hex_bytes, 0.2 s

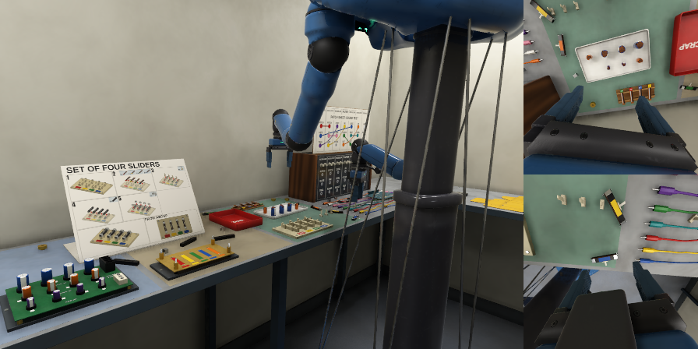R 429 313 1424, 0 100 1, 51 -1 86, 78. L 87 191 1543, 0 100 0, -92 0 -38, 94. Base. Camera 408, 0 15 99, 100 -2 0

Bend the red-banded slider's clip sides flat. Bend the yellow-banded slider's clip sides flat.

9429877167FD80B7FD2CA800800800800800800000800800800
